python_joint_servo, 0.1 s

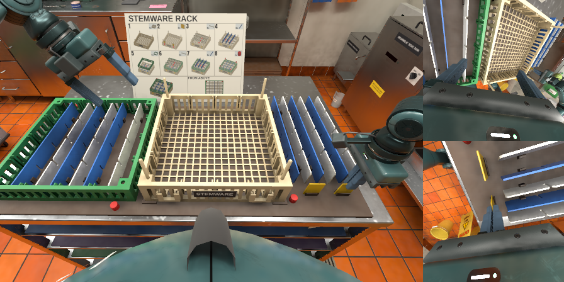R joints 106 74 -124 119 84 -71 -45, 368 -338 63, 0 0 -100, 100 -1 0, 2. L joints 106 51 -106 82 128 -74 24, 525 229 219, 0 -50 -86, 0 -86 50, 110. Torso joints 468. Base. Head 0 48. Camera 108 0 504, 67 0 -74, 0 -100 0
right.servo_j([1.847, 1.288, -2.172, 2.072, 1.474, -1.238, -0.784])
right.gripper.move(0.002)
left.servo_j([1.850, 0.899, -1.852, 1.423, 2.226, -1.300, 0.420])
left.gripper.move(0.110)
torso.move(0.468)
base.move(0.000, 0.000, 0.000)
head.move(-0.001, 0.839)

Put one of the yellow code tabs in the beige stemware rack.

right.servo_j([1.891, 1.311, -2.136, 2.113, 1.507, -1.307, -0.773])
right.gripper.move(0.000)
head.move(0.000, 0.837)
